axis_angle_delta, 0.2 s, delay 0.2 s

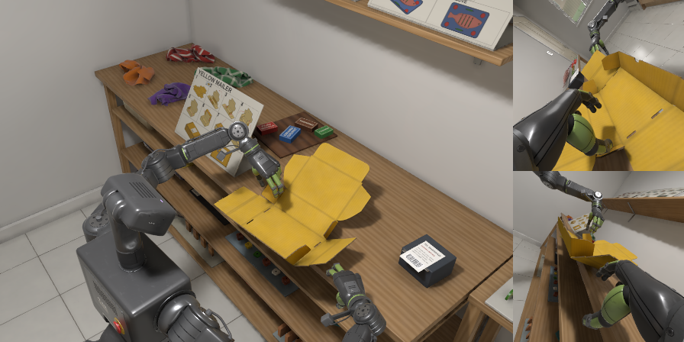R 488 -287 866, 28 45 -85, 43 73 53, 78, tips 15 0 124, 24 93 125, 6 94 125, -10 40 66, -22 39 60. L 591 105 951, 21 -14 -97, 6 99 -13, 63, tips 15 -8 124, 23 -87 125, 6 -85 125, -10 -41 66, -21 -39 59. Base. Camera -303 -823 2022, 53 59 -61, 74 -67 0

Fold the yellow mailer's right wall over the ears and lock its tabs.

right position: 0.0 0.1 0.0; gripper: 7.9; thumb: 0.0 0.1 0.0; index: 0.0 0.0 0.0; middle: 0.0 0.0 0.0; ring: 0.0 -0.1 0.0; little: 0.0 -0.1 0.0
left position: 3.0 3.9 -1.8; rotation: -0.79 -0.45 -0.43 9.9; gripper: 4.9; thumb: 0.0 -0.7 0.0; index: 0.0 0.8 0.0; middle: 0.0 0.8 0.0; ring: 0.0 0.0 0.0; little: 0.0 0.0 0.0
base: 0.0 0.0 0.0
